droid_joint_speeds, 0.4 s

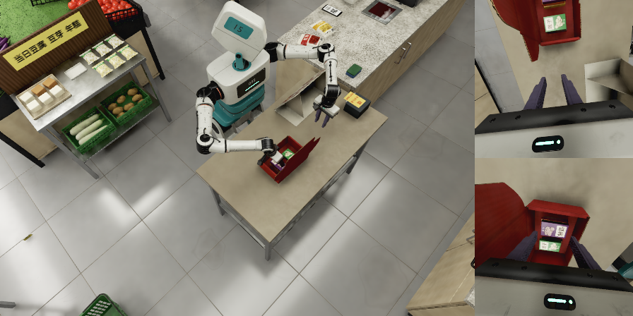R joints 98 41 -103 96 -74 68 -41, 486 -127 124, -1 29 -96, -100 -3 0, 85. L joints 105 32 -93 80 105 -96 -40, 519 170 235, -3 -4 -100, -100 -3 3, 40. Torso joints 358. Base. Camera 1043 -735 1664, -41 26 -88, 64 76 -8

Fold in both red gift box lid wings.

[0.45, 0.03, 0.04, -0.16, 0.18, 0.67, -0.10, 0.43, -0.09, -0.73, 0.06, -1.09, 0.06, -0.08, -0.33, 0.69, 0.000, 0.000, 0.000, 0.000]
